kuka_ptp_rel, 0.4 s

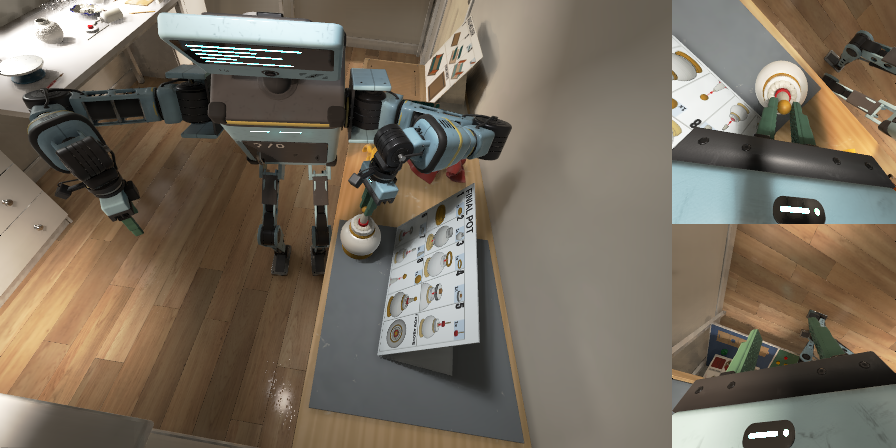R joints 140 75 -94 123 -79 99 -71, 411 -362 188, 1 0 -100, -87 -49 0, 66. L joints 130 67 -78 137 106 -91 3, 363 237 200, 6 -16 -98, -93 -36 1, 19. Torso joints 329. Base. Camera 893 116 853, -59 5 -81, 1 100 5

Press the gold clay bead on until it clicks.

R: PTP_REL {A1 -0.03, A2 -0.18, A3 -0.02, A4 -0.13, A5 -0.01, A6 0.00, A7 0.04}
L: PTP_REL {A1 -1.50, A2 0.38, A3 -0.68, A4 0.49, A5 -1.81, A6 1.01, A7 -0.28}
L: GRIP(12.0)
